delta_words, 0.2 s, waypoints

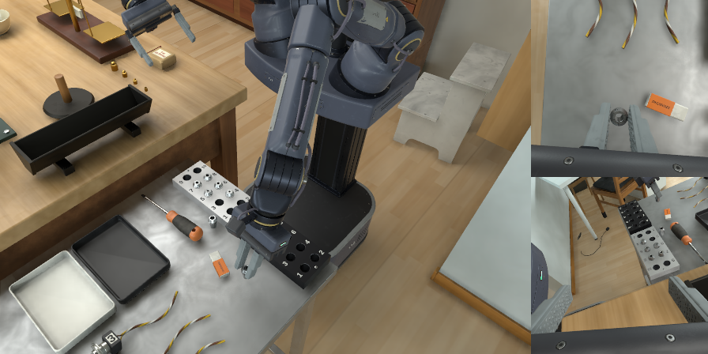R -216 523 915, 59 56 -58, -78 22 -58, 110. L -20 717 433, -25 93 -26, -71 0 71, 20. Camera 787, 2 73 69, 100 -3 0

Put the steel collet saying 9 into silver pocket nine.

R tipaway 0 L left 17 up 21 away 29 cw 4 close 6
